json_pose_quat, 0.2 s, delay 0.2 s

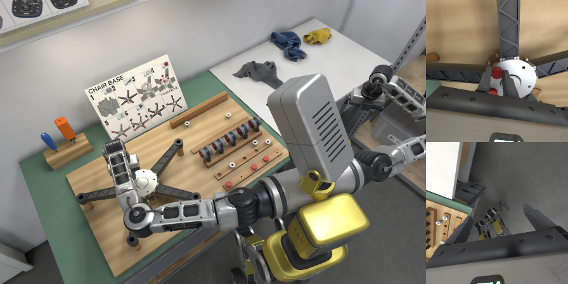R 300 -380 257, 0 0 -100, -57 -82 0, 110. L 395 558 115, 0 0 -100, -4 -100 0, 24. Base. Camera -231 401 1124, 55 -18 -81, -31 -95 -1
{"right": {"position": [0.300, -0.380, 0.257], "rotation": [0.001, -0.954, 0.301, 0.001], "gripper": 0.110}, "left": {"position": [0.395, 0.558, 0.115], "rotation": [0.001, 1.000, -0.018, 0.000], "gripper": 0.024}, "base": [0.000, 0.000, 0.000]}

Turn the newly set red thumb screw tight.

{"left": {"rotation": [0.001, 0.891, -0.454, 0.000], "gripper": 0.000}}
